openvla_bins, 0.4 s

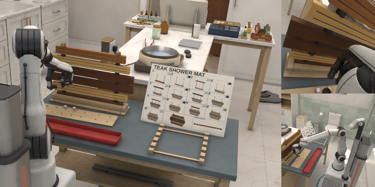R -414 -24 1780, -8 91 41, 72 -23 65, 12, tips 24 43 154, 25 90 157, 9 62 105, -14 57 94, -31 55 85. Base. Camera 856, 7 -91 -41

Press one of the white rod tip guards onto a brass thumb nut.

125 176 150 126 139 132 22 128 128 128 128 128 128 128 128 128 128 128 128 128 128 128 128 128 128
